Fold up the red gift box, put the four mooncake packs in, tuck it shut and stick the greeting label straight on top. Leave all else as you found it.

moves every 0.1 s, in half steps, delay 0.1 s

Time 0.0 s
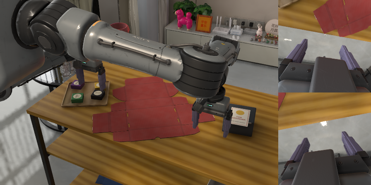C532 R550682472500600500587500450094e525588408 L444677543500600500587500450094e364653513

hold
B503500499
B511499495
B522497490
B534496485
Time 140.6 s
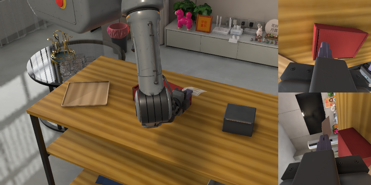C532 R542695554556512582492599491000e502632442 L506699610519597484569476431000e420621627

R420502568495512503500e433528559
R422502568495512503500e430524565
R422504568495512503500e430518571
R422504566495512503500e429512575
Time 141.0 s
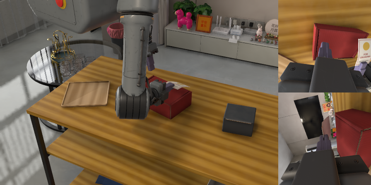C532 R524696569564517575488599488000e487638455 L506699610519597484569476431000e420621627

R432512555495510503500e437506572
R448522543496508501500e452502566
R471518522
R491506507
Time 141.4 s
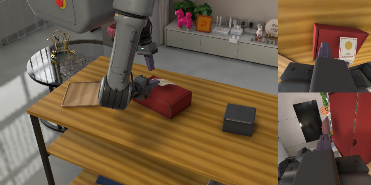C532 R510699581569520570486598486000e473640471 L506699610519597484569476431000e420621627

R502500498500500502500
hold
hold
R498512500 L530514474505500505500
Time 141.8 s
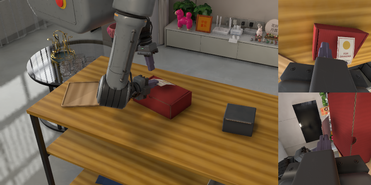C532 R510699581569521570485598485000e472640473 L506699610519597484569476431000e420621627

R496522499 L560526446509500509500
R498524498 L574528434509498509500
R496526497 L565530440511498510500
R494528497 L546534460509500507500
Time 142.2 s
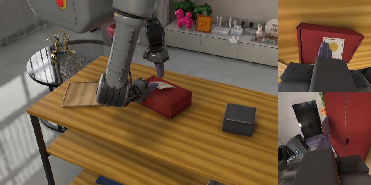C532 R509703581569521570485598485000e471640475 L518704599513599490570484431000e435623620

R497526495 L528536476
R496516499498500500500 L509532491502500502500
R496506501498500500513 L500526498
L502516500
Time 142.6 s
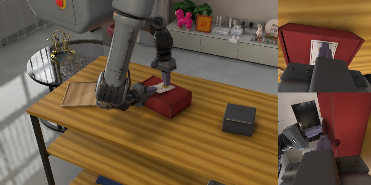C532 R509708580569521570486598485000e471640479 L523712594509599493571489430000e445623612

hold
hold
hold
hold
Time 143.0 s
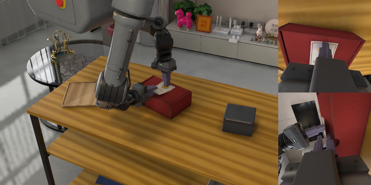C532 R509708580569521569486598485013e471640479 L523712594509599493571489430000e446623612

R500498498
R490496486
R478492473 L500508500
R470486457493500507500 L498498498e495498507
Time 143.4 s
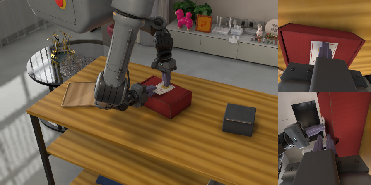C532 R507707579569521570485598485013e470639478 L523712594509599493571489430000e446623612

R473480450486502514500 L495488493e490498511
R500478443484502516500 L481488477
R530476444483500518532e532484416 L468498467
R548474442483500518500e544484419 L479512477
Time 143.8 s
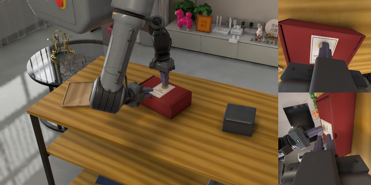C532 R504703567566535566475594475013e469636463 L520710591509599493571489430000e444623613

R545474450484500514500 L495520493
R528484474491500509500 L498514502
L498508502
R500500500 L496498499
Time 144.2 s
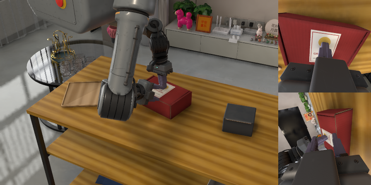C532 R512699559562547562467588466045e476633449 L519712589510599493571488430000e441625612

L493488495
L478490481
L470498470
L477512477
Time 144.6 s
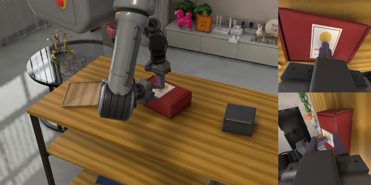C532 R512699559562547562467588467045e476633449 L515710586509599493571488430000e439626613

L493520491
L500514500
R502500500 L500506500
L498496498
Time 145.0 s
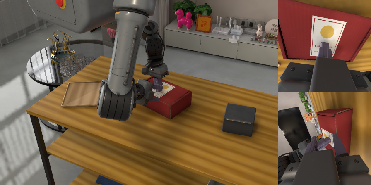C532 R512699559562547562467588467045e476633449 L513712584509599493571488430000e437627612

L495488493
L481490479
L470498470
L477512477
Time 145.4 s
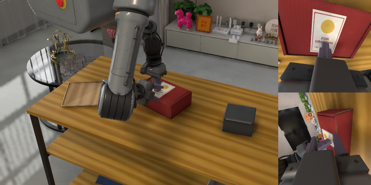C532 R512699559562547562467588467045e476633449 L510711581509599493571488430000e435628612

L493520493
L500514502
hold
hold
hold
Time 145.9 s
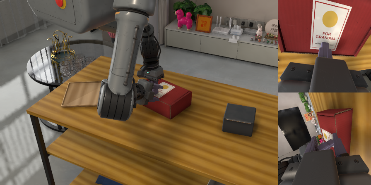C532 R512699559562547562467588467045e476633449 L508712579509599493571488430000e432630611

hold
hold
R502498500
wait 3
L494480515499500496540e483494522
L485454534495500491540e462488539
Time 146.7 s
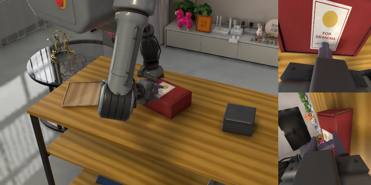C532 R512699559562547562467588467045e476633449 L508712579509599493571488430000e432630611

L472452557493498489540
L462466571490498484540
L459476577488500482540
L458476581490500482528
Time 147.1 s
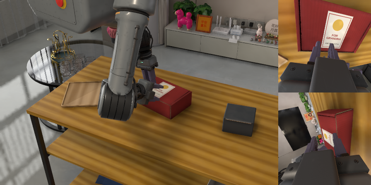C532 R512698559562547562467588467045e476633449 L503704590518598488570478432032e419627621

L461474579490498482500
L461476573490498482500
L476486545493500489500
L494496515
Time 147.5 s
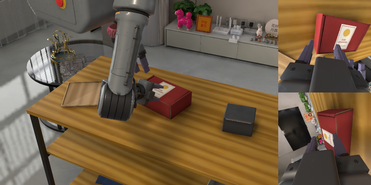C532 R512698559562547562467588467045e476633449 L494698607531593481567464434060e399620629

hold
hold
L498502500
hold
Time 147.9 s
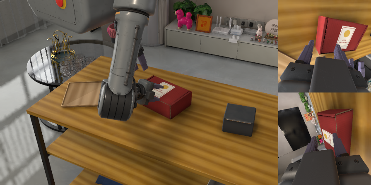C532 R512698559562547562467588467045e476633449 L493697609533592480566463435060e397619630

hold
hold
hold
hold
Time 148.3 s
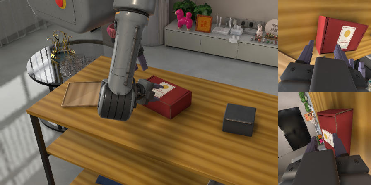C532 R512698559562547562467588467045e476633449 L493698609533592480566463435060e397619630

hold
hold
hold
hold
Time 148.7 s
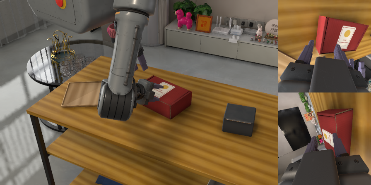C532 R512698559562547562467588467045e476633449 L493698609533592480566463435060e397619630

done
